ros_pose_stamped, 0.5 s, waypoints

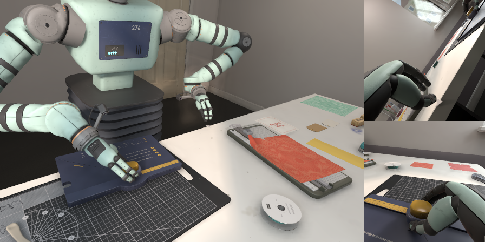R 473 -158 773, 16 65 -74, 98 -16 8, 38, tips 13 13 104, 17 64 105, 4 65 105. L 337 223 772, 61 -12 -78, -71 35 -61, 17, tips 13 -25 104, 18 -54 105, 3 -54 105. Camera 911 -357 1143, -70 56 -43, 60 80 7
right_pose: {position: {x: 0.4733, y: -0.1578, z: 0.7730}, orientation: {x: -0.701, y: -0.616, z: -0.295, w: 0.204}}
right_gripper: {position: 0.0384}
right_thumb: {thumb_x: 0.0128, thumb_y: 0.0135, thumb_z: 0.1042}
right_index: {index_x: 0.0174, index_y: 0.0641, index_z: 0.1054}
right_middle: {middle_x: 0.0040, middle_y: 0.0649, middle_z: 0.1054}
left_pose: {position: {x: 0.3370, y: 0.2234, z: 0.7725}, orientation: {x: -0.523, y: 0.785, z: -0.232, w: 0.237}}
left_gripper: {position: 0.0167}
left_thumb: {thumb_x: 0.0129, thumb_y: -0.0247, thumb_z: 0.1041}
left_index: {index_x: 0.0177, index_y: -0.0538, index_z: 0.1050}
left_middle: {middle_x: 0.0032, middle_y: -0.0541, middle_z: 0.1050}

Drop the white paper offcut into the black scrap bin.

right_pose: {position: {x: 0.4735, y: -0.1576, z: 0.7723}, orientation: {x: -0.702, y: -0.616, z: -0.294, w: 0.205}}
right_gripper: {position: 0.0234}
right_thumb: {thumb_x: 0.0138, thumb_y: 0.0330, thumb_z: 0.1002}
right_index: {index_x: 0.0170, index_y: 0.0509, index_z: 0.1031}
right_middle: {middle_x: 0.0039, middle_y: 0.0587, middle_z: 0.1043}
left_pose: {position: {x: 0.3259, y: 0.2305, z: 0.7683}, orientation: {x: -0.645, y: 0.635, z: -0.289, w: 0.313}}
left_gripper: {position: 0.0172}
left_thumb: {thumb_x: 0.0130, thumb_y: -0.0243, thumb_z: 0.1042}
left_index: {index_x: 0.0177, index_y: -0.0540, index_z: 0.1050}
left_middle: {middle_x: 0.0032, middle_y: -0.0543, middle_z: 0.1050}
